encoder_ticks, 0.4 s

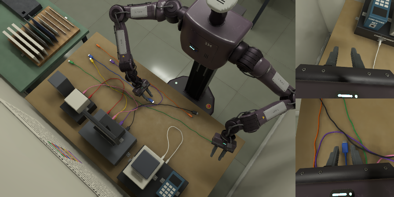R joints 69 60 -110 103 -30 14 -143, 386 -133 38, -3 64 -76, 100 3 -1, 29. L joints -22 67 22 127 -64 -42 -65, 471 390 223, 63 16 -76, 25 -97 0, 32. Torso joints 846. Base. Camera 807 232 1475, -27 -24 -93, -64 77 -1
2830,2730,792,3223,1706,2209,416,29,1798,2815,2299,3497,1322,1572,1312,32,846,0,0,2048

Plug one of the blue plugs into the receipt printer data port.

2800,2697,789,3193,1734,2190,412,29,1797,2814,2301,3498,1322,1572,1311,32,846,0,0,2048
